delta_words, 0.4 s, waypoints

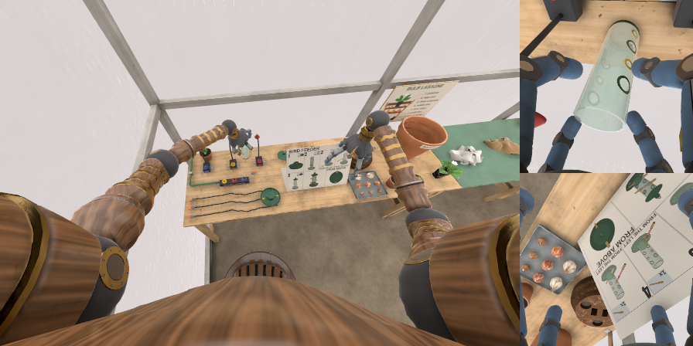R 475 777 552, -2 100 1, -5 -1 100, 195, tips 0 -110 179, 109 0 179, 0 109 179, -109 0 179. L -111 916 788, 19 91 37, -58 41 -71, 95, tips 0 52 179, 50 0 179, 0 -63 179, -50 0 179. Base. Camera 1060, 0 86 52, 100 0 0

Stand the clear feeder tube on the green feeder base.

R right 0 L down 1 away 1 tipnear 1 close 28t500488500i488500503m500518500r512500503
